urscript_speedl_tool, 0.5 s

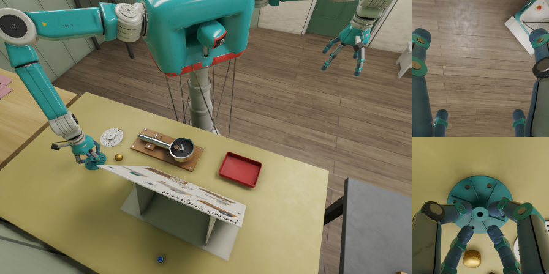R -483 760 461, 0 100 0, 51 1 86, 30, tips 0 -22 123, 21 0 123, 0 21 123, -21 0 122. L 463 467 663, 0 100 0, -90 0 -44, 126, tips 0 73 123, 73 0 123, 0 -73 123, -73 0 123. Base. Camera 792, -2 81 59, 100 2 0

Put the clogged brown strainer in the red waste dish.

speedl(in_tool([0.003, 0.000, -0.127, 0.00, 0.00, 0.00]), a=5) # right
rq_move(188) # right
set_thumb([0.000, 0.000, 0.000]) # right
set_index([0.000, 0.000, 0.000]) # right
set_middle([0.000, 0.000, 0.000]) # right
set_ring([-0.002, 0.000, 0.001]) # right
speedl(in_tool([0.000, 0.000, 0.000, 0.00, 0.00, 0.00]), a=5) # left
rq_move(0) # left
set_thumb([0.000, 0.000, 0.000]) # left
set_index([0.000, 0.000, 0.000]) # left
set_middle([0.000, 0.000, 0.000]) # left
set_ring([0.000, 0.000, 0.000]) # left
set_base([0.000, 0.000, 0.000])
